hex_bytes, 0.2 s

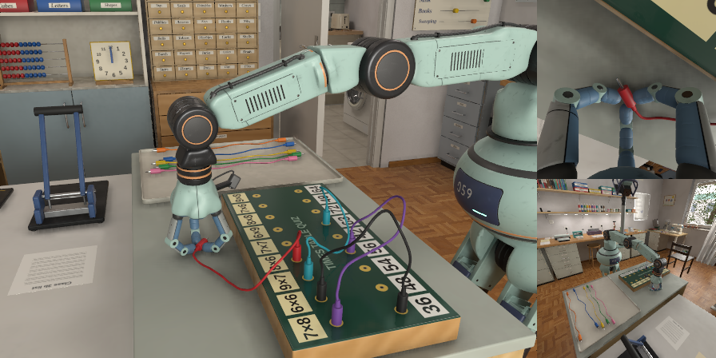R -134 436 745, -3 100 8, 25 9 -96, 15, tips 0 -16 132, 16 9 132, -11 6 132. Base. Camera 436, 0 37 93, 100 0 0

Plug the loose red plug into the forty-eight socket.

7F67FE7F2800800800FFF800800800800800800800800800800800800
